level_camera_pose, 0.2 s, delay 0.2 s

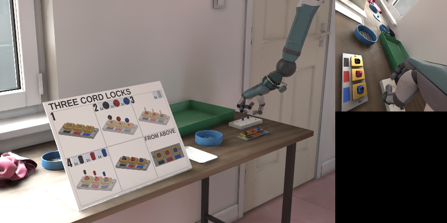R 329 499 1762, -6 99 11, -98 -8 17, 9, tips 18 30 107, 17 65 109, 7 43 74. Base. Camera 563, 0 27 96, 100 0 0
R582625690494599511402492517009t500500500i500500500m500500500 B500500500

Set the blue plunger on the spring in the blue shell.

R580630710500599517402496521009i500499500m500500499
